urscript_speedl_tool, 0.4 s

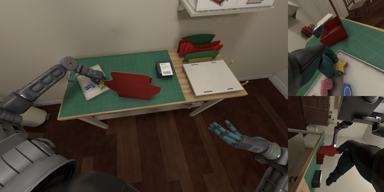R 347 451 75, -37 37 85, -91 -31 -27, 96, tips 15 -12 123, 21 106 124, 4 106 125, -13 107 122. L -305 588 390, 0 100 1, -99 0 -12, 29, tips 15 -23 124, 24 -66 125, 7 -67 125, -10 -41 59. Base. Camera 609, 0 90 44, 100 0 0

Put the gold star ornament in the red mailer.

speedl(in_tool([0.000, 0.000, 0.000, 0.00, 0.00, 0.00]), a=5) # right
rq_move(0) # right
set_thumb([0.000, 0.000, 0.000]) # right
set_index([0.000, 0.000, 0.000]) # right
set_middle([0.000, 0.000, 0.000]) # right
set_ring([0.000, 0.000, 0.000]) # right
speedl(in_tool([0.007, -0.050, -0.178, 0.00, 0.00, 0.09]), a=5) # left
rq_move(218) # left
set_thumb([0.000, -0.003, -0.002]) # left
set_index([0.000, 0.000, 0.000]) # left
set_middle([0.000, 0.000, 0.000]) # left
set_ring([0.000, -0.001, -0.004]) # left
set_base([0.000, 0.000, 0.000])
